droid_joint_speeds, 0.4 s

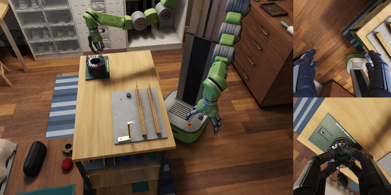R joints 40 20 44 45 126 142 -5, 476 -521 982, 1 2 -100, 1 100 2, 3, tips 18 -10 146, 18 9 146, -18 7 145, -18 -9 145. L joints 14 49 20 40 125 140 -158, 654 346 1038, 0 0 -100, 0 -100 0, 126, tips 18 74 147, 18 -74 147, -18 -74 147, -18 74 147. Torso joints 775. Base. Camera 1329 492 1908, -55 -39 -74, -58 82 0

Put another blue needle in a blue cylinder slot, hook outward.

[-0.12, -0.12, 0.18, 0.02, -0.13, 0.17, -0.04, 0.90, 0.000, -0.013, 0.002, 0.000, 0.010, 0.002, 0.000, 0.019, 0.002, 0.000, -0.013, 0.002, 0.00, 0.00, 0.00, 0.00, 0.00, 0.00, 0.00, 0.00, 0.000, 0.000, 0.000, 0.000, 0.000, 0.000, 0.000, 0.000, 0.000, 0.000, 0.000, 0.000, 0.000, 0.000, 0.000, 0.000]
